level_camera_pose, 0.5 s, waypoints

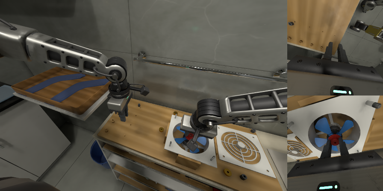R 204 430 260, 10 96 25, -94 1 35, 23. L -79 352 297, 0 100 0, -24 0 -97, 17. Base. Camera 1323, 0 63 78, 100 0 0
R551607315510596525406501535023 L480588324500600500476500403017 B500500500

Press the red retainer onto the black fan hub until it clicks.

R551607315509597524406500535016 L480588325500600501476500403017
